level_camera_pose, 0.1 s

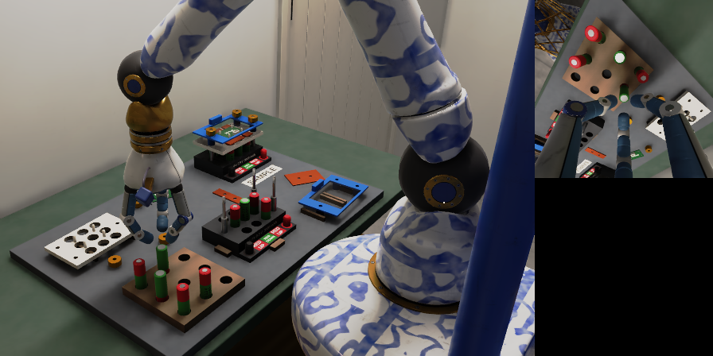R -160 518 760, 1 100 0, -88 1 47, 23, tips 0 -19 147, 17 10 146, -17 9 146. Base. Camera 630, 1 48 88, 100 -2 0
R460630440501600500412501547023t500500500i500500500m500500500 B500500500

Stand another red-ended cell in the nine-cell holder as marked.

R460634440501600500412501547027t500497500i502501500m498501500
